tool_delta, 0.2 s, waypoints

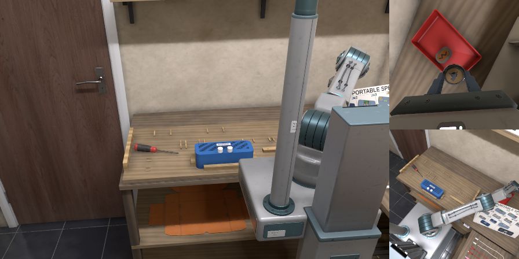R 711 700 1499, 7 99 14, 65 7 -76, 49. Base. Camera 820, -1 49 87, 100 2 0

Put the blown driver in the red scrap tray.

R510504505500501500490 B501500500
